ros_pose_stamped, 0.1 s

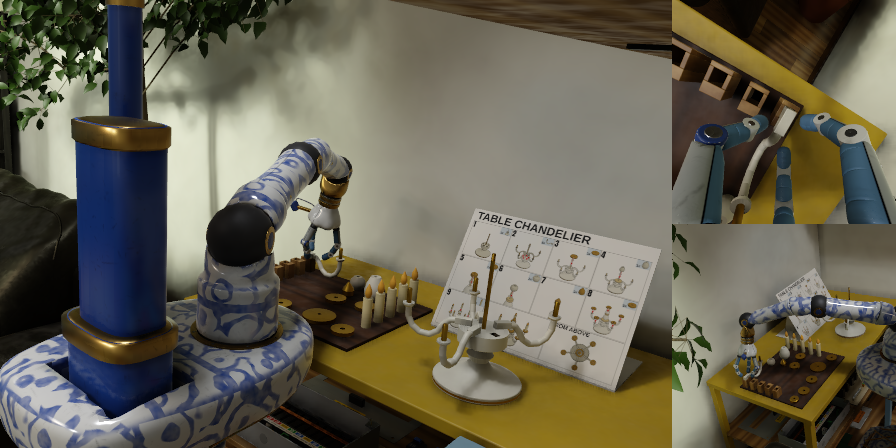R 648 348 67, 1 25 -97, 100 1 2, 42, tips 0 -29 147, 26 14 147, -25 14 147. Base. Camera -631 -772 582, 75 62 -25, 65 -76 7
pose: {position: {x: 0.6482, y: 0.3475, z: 0.0665}, orientation: {x: -0.697, y: -0.706, z: -0.095, w: 0.085}}
gripper: {position: 0.0422}
thumb: {thumb_x: 0.0000, thumb_y: -0.0292, thumb_z: 0.1467}
index: {index_x: 0.0257, index_y: 0.0144, index_z: 0.1471}
middle: {middle_x: -0.0249, middle_y: 0.0141, middle_z: 0.1465}
base: {forward: 0.0000, left: 0.0000, turn_left: 0.000}

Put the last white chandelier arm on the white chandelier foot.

pose: {position: {x: 0.6484, y: 0.3475, z: 0.0610}, orientation: {x: -0.697, y: -0.706, z: -0.096, w: 0.085}}
gripper: {position: 0.0423}
index: {index_x: 0.0265, index_y: 0.0148, index_z: 0.1470}
middle: {middle_x: -0.0246, middle_y: 0.0147, middle_z: 0.1462}
base: {forward: -0.0001, left: 0.0002, turn_left: 0.000}
